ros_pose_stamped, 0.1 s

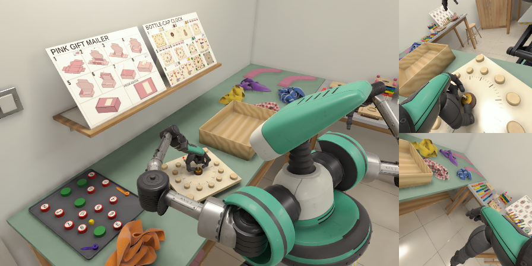R 223 -587 207, 1 2 -100, 65 -76 -1, 96, tips 15 -12 123, 21 106 124, 4 106 125, -13 107 122, -28 104 102. L 529 20 43, -20 6 -98, 23 97 1, 18, tips 17 -24 106, 17 -70 108, 6 -44 68, -10 -42 59, -21 -40 54. Base. Camera -158 595 824, 64 -54 -55, -64 -77 1
right_pose: {position: {x: 0.2235, y: -0.5873, z: 0.2067}, orientation: {x: -0.938, y: -0.347, z: -0.008, w: 0.007}}
right_gripper: {position: 0.0960}
right_thumb: {thumb_x: 0.0150, thumb_y: -0.0120, thumb_z: 0.1231}
right_index: {index_x: 0.0211, index_y: 0.1057, index_z: 0.1242}
right_middle: {middle_x: 0.0040, middle_y: 0.1063, middle_z: 0.1253}
right_ring: {ring_x: -0.0125, ring_y: 0.1067, ring_z: 0.1216}
right_little: {little_x: -0.0281, little_y: 0.1044, little_z: 0.1022}
left_pose: {position: {x: 0.5288, y: 0.0196, z: 0.0433}, orientation: {x: -0.115, y: -0.988, z: -0.018, w: 0.106}}
left_gripper: {position: 0.0179}
left_thumb: {thumb_x: 0.0169, thumb_y: -0.0241, thumb_z: 0.1058}
left_index: {index_x: 0.0173, index_y: -0.0704, index_z: 0.1079}
left_middle: {middle_x: 0.0064, middle_y: -0.0437, middle_z: 0.0677}
left_ring: {ring_x: -0.0096, ring_y: -0.0417, ring_z: 0.0594}
left_little: {little_x: -0.0212, little_y: -0.0399, little_z: 0.0543}
base: {forward: 0.0000, left: 0.0000, turn_left: 0.000}

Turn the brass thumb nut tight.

right_pose: {position: {x: 0.2233, y: -0.5873, z: 0.2069}, orientation: {x: -0.938, y: -0.347, z: -0.008, w: 0.007}}
right_thumb: {thumb_x: 0.0149, thumb_y: -0.0120, thumb_z: 0.1231}
left_pose: {position: {x: 0.5274, y: 0.0195, z: 0.0439}, orientation: {x: 0.122, y: -0.986, z: 0.011, w: 0.108}}
left_gripper: {position: 0.0174}
left_thumb: {thumb_x: 0.0169, thumb_y: -0.0241, thumb_z: 0.1068}
left_index: {index_x: 0.0166, index_y: -0.0698, index_z: 0.1084}
left_middle: {middle_x: 0.0065, middle_y: -0.0437, middle_z: 0.0727}
left_ring: {ring_x: -0.0096, ring_y: -0.0408, ring_z: 0.0639}
left_little: {little_x: -0.0208, little_y: -0.0397, little_z: 0.0572}
